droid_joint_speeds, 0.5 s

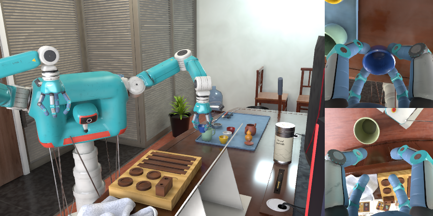R joints 106 56 -55 122 122 -101 20, 310 -137 280, -1 0 -100, 24 97 0, 51, tips 0 -32 123, 32 0 123, 0 32 123, -32 0 123. L joints 30 115 -37 115 -72 72 19, 335 510 109, -1 0 -100, 100 1 -1, 40, tips 0 27 123, 26 0 122, 0 -26 123, -26 0 123. Torso joints 328. Base. Camera 1416 -214 564, -87 41 -26, 44 90 -3

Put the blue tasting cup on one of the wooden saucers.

[-0.01, 0.00, 0.00, 0.00, 0.00, 0.00, 0.00, 0.59, 0.000, 0.000, 0.000, 0.000, 0.000, 0.000, 0.000, 0.000, 0.000, 0.000, 0.000, 0.000, 0.62, -1.01, 0.01, 0.01, -0.52, 0.78, 0.84, 0.80, 0.000, 0.000, 0.000, 0.000, 0.000, 0.000, 0.000, 0.000, 0.000, 0.000, 0.000, 0.000, 0.002, 0.000, 0.000, 0.000]
